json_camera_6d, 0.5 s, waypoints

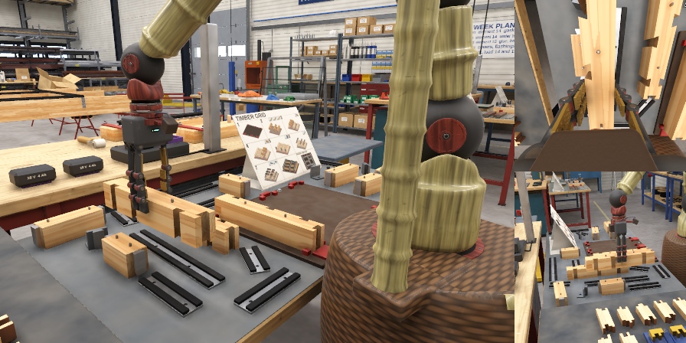R -225 57 786, 0 96 26, 65 -20 74, 49. Base. Camera 436, 0 -96 -27
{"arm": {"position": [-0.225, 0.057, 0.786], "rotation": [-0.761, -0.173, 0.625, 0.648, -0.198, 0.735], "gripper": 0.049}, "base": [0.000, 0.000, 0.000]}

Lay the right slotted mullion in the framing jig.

{"arm": {"position": [-0.072, 0.018, 0.917], "rotation": [-0.756, -0.168, 0.633, 0.654, -0.210, 0.726], "gripper": 0.037}, "base": [0.000, 0.000, 0.000]}
